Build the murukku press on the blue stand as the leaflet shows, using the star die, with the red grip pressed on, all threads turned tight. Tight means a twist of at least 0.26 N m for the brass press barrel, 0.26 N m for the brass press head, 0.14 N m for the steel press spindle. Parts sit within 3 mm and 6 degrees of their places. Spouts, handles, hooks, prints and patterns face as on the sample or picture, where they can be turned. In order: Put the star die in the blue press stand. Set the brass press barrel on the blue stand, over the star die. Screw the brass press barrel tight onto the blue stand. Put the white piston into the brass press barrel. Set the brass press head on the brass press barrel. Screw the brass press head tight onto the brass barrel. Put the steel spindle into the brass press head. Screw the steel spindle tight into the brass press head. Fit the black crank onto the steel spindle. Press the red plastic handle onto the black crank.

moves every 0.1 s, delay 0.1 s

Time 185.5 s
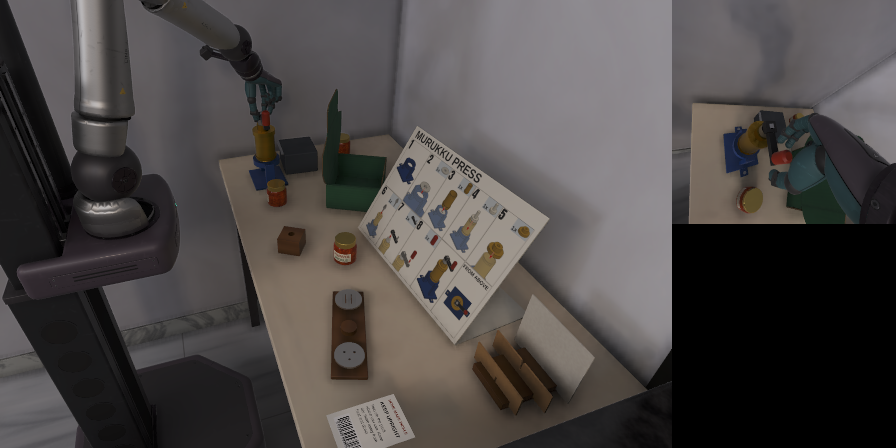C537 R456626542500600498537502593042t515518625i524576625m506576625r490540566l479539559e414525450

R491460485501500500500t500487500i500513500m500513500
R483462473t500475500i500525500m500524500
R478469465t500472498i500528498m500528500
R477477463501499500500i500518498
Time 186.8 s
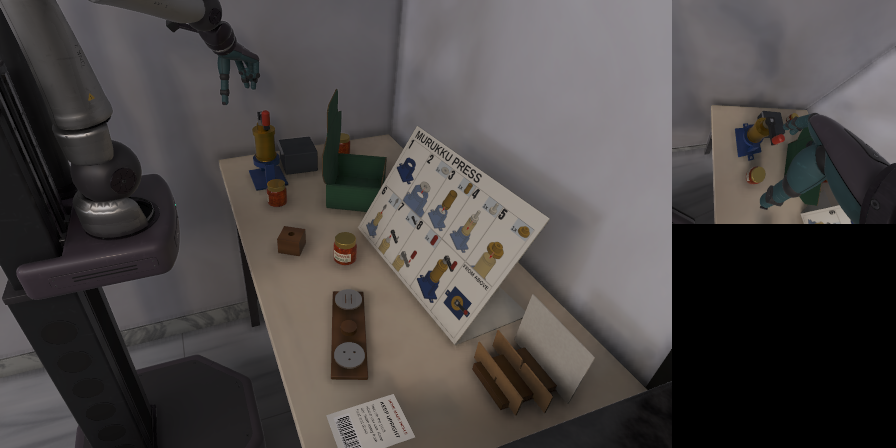C537 R445606525500600500537500593096t515488623i524606624m507606625r490540566l478539559e397522427

R500499499
hold
hold
hold
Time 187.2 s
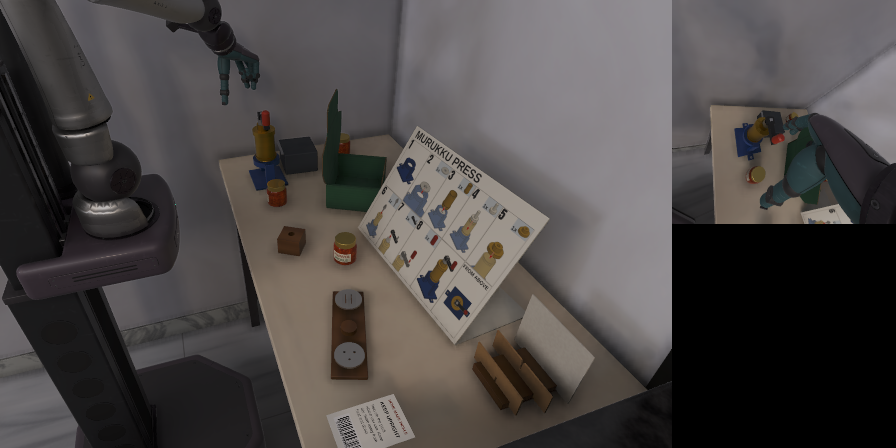C537 R445606525500600500537500593096t515488623i524606624m506606625r490540566l478539559e397522427

hold
hold
hold
hold
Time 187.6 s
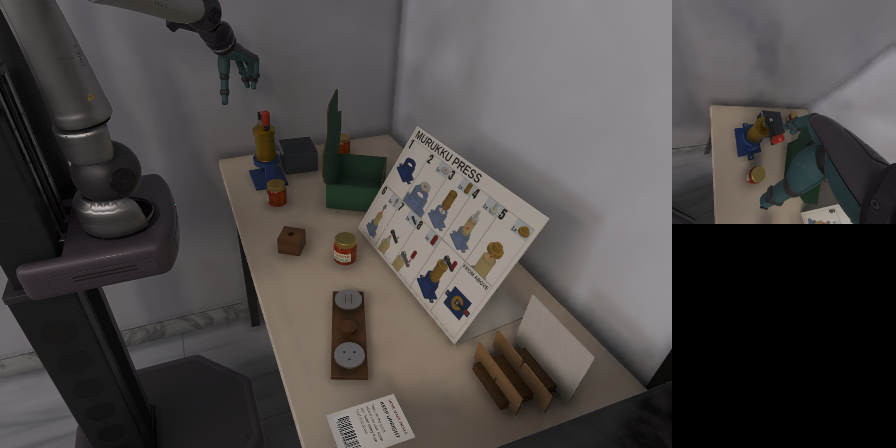C537 R445606525500600500537500593096t515488623i524606624m506606625r490540566l478539559e397522427

hold
hold
hold
hold
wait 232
done
